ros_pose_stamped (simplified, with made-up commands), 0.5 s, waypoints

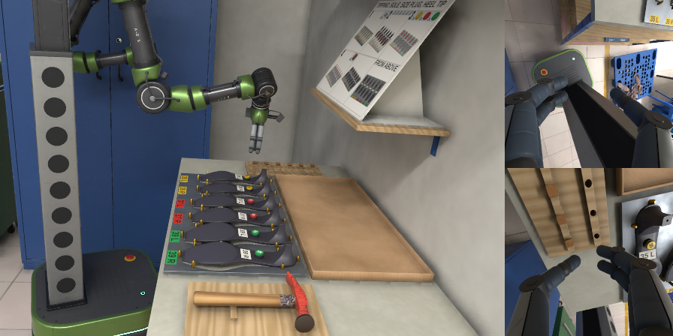R 495 -295 887, -8 -7 -99, -43 -90 10, 22, tips 0 -20 145, 12 19 147, -12 19 147. L 197 27 961, -3 -42 -91, -43 -81 39, 58, tips 0 39 146, 12 -37 147, -12 -37 147. Base. Camera -158 -1576 1321, 43 84 -33, 90 -42 9
right_pose: {position: {x: 0.4950, y: -0.2953, z: 0.8869}, orientation: {x: 0.973, y: -0.224, z: -0.031, w: 0.044}}
right_gripper: {position: 0.0217}
right_thumb: {thumb_x: 0.0000, thumb_y: -0.0200, thumb_z: 0.1450}
right_index: {index_x: 0.0115, index_y: 0.0189, index_z: 0.1471}
right_middle: {middle_x: -0.0115, middle_y: 0.0188, middle_z: 0.1466}
left_pose: {position: {x: 0.1969, y: 0.0267, z: 0.9615}, orientation: {x: 0.952, y: -0.217, z: 0.034, w: 0.214}}
left_gripper: {position: 0.0584}
left_thumb: {thumb_x: 0.0000, thumb_y: 0.0386, thumb_z: 0.1458}
left_index: {index_x: 0.0115, index_y: -0.0370, index_z: 0.1469}
left_middle: {middle_x: -0.0115, middle_y: -0.0370, middle_z: 0.1466}
base: {forward: 0.0000, left: 0.0000, turn_left: 0.000}

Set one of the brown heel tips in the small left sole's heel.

right_pose: {position: {x: 0.5118, y: -0.2634, z: 0.8486}, orientation: {x: 0.918, y: -0.376, z: -0.125, w: 0.023}}
right_gripper: {position: 0.0218}
right_thumb: {thumb_x: 0.0000, thumb_y: -0.0202, thumb_z: 0.1451}
right_index: {index_x: 0.0115, index_y: 0.0190, index_z: 0.1476}
right_middle: {middle_x: -0.0115, middle_y: 0.0187, middle_z: 0.1460}
left_pose: {position: {x: 0.1965, y: 0.0262, z: 0.9616}, orientation: {x: 0.952, y: -0.216, z: 0.035, w: 0.214}}
left_gripper: {position: 0.0583}
left_thumb: {thumb_x: 0.0000, thumb_y: 0.0386, thumb_z: 0.1449}
left_index: {index_x: 0.0115, index_y: -0.0375, index_z: 0.1469}
left_middle: {middle_x: -0.0115, middle_y: -0.0365, middle_z: 0.1465}
base: {forward: -0.0003, left: -0.0004, turn_left: 0.000}
